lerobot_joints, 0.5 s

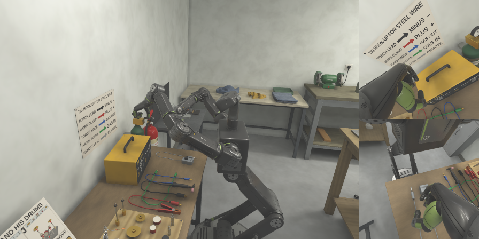R joints 134 45 -125 115 -43 80 113, 325 -204 145, 2 -38 -93, -55 77 -33, 15, tips 17 26 106, 17 68 108, 6 43 74, -10 40 66, -21 39 60. L joints 121 14 -77 61 -101 97 -134, 567 63 384, 0 0 -100, -100 0 0, 15, tips 17 -26 106, 17 -68 108, 6 -43 74, -10 -40 66, -21 -39 60. Torso joints 362. Base. Camera 171 1381 947, 12 -92 -38, -99 -13 1
{"right_j1.pos": 133.6, "right_j2.pos": 45.5, "right_j3.pos": -125.1, "right_j4.pos": 114.8, "right_j5.pos": -42.9, "right_j6.pos": 80.3, "right_j7.pos": 113.3, "right_grip.pos": 16, "right_thumb_x.pos": 17.1, "right_thumb_y.pos": 25.5, "right_thumb_z.pos": 106.3, "right_index_x.pos": 17.1, "right_index_y.pos": 68.4, "right_index_z.pos": 107.9, "right_middle_x.pos": 6.4, "right_middle_y.pos": 43.3, "right_middle_z.pos": 74.0, "right_ring_x.pos": -10.0, "right_ring_y.pos": 40.2, "right_ring_z.pos": 66.1, "right_little_x.pos": -21.4, "right_little_y.pos": 39.0, "right_little_z.pos": 59.7, "left_j1.pos": 120.9, "left_j2.pos": 13.5, "left_j3.pos": -77.2, "left_j4.pos": 60.8, "left_j5.pos": -100.8, "left_j6.pos": 97.0, "left_j7.pos": -134.0, "left_grip.pos": 15, "left_thumb_x.pos": 16.8, "left_thumb_y.pos": -26.2, "left_thumb_z.pos": 106.4, "left_index_x.pos": 17.2, "left_index_y.pos": -68.4, "left_index_z.pos": 107.6, "left_middle_x.pos": 6.4, "left_middle_y.pos": -43.5, "left_middle_z.pos": 74.0, "left_ring_x.pos": -9.6, "left_ring_y.pos": -40.3, "left_ring_z.pos": 66.0, "left_little_x.pos": -21.4, "left_little_y.pos": -38.9, "left_little_z.pos": 59.6, "t1.pos": 362.2, "forward.pos": 0.0, "left.pos": 0.0, "turn_left.pos": 0.0}

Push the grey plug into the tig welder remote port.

{"right_j1.pos": 124.1, "right_j2.pos": 64.4, "right_j3.pos": -125.4, "right_j4.pos": 122.6, "right_j5.pos": -47.9, "right_j6.pos": 62.4, "right_j7.pos": 137.9, "right_grip.pos": 16, "right_thumb_x.pos": 17.0, "right_thumb_y.pos": 26.0, "right_thumb_z.pos": 106.4, "right_index_x.pos": 16.9, "right_index_y.pos": 67.8, "right_index_z.pos": 108.0, "right_middle_x.pos": 6.2, "right_middle_y.pos": 43.4, "right_middle_z.pos": 73.4, "right_ring_x.pos": -10.0, "right_ring_y.pos": 40.4, "right_ring_z.pos": 65.8, "right_little_x.pos": -21.5, "right_little_y.pos": 39.1, "right_little_z.pos": 59.6, "left_j1.pos": 121.0, "left_j2.pos": 13.5, "left_j3.pos": -77.2, "left_j4.pos": 60.7, "left_j5.pos": -100.8, "left_j6.pos": 97.0, "left_j7.pos": -134.1, "left_grip.pos": 16, "left_thumb_x.pos": 16.8, "left_thumb_y.pos": -26.0, "left_thumb_z.pos": 106.4, "left_index_x.pos": 16.9, "left_index_y.pos": -68.7, "left_index_z.pos": 108.0, "left_middle_x.pos": 6.3, "left_middle_y.pos": -43.5, "left_middle_z.pos": 74.7, "left_ring_x.pos": -9.6, "left_ring_y.pos": -40.3, "left_ring_z.pos": 66.0, "left_little_x.pos": -21.2, "left_little_y.pos": -38.9, "left_little_z.pos": 59.7, "t1.pos": 361.4, "forward.pos": 0.0, "left.pos": -0.1, "turn_left.pos": 0.0}
